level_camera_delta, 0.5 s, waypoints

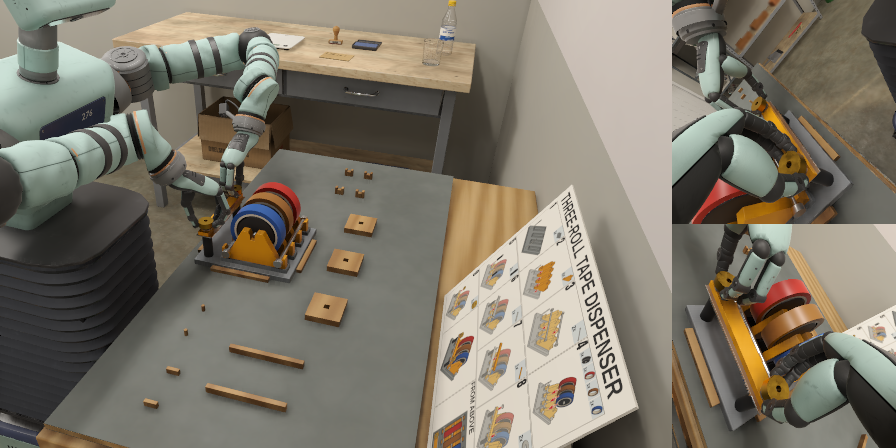R -213 520 802, -1 100 1, 98 1 22, 20, tips 11 22 104, 21 54 106, 5 55 105. L -180 521 930, 1 100 2, 28 -2 96, 20, tips 14 -22 105, 20 -56 105, 5 -55 105. Base. Camera 621, 3 54 84, 100 -5 0

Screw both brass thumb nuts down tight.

R500500500499611500485t503513496i498492498m500495499 L499500499499612502485t499486496i499508498m500505498
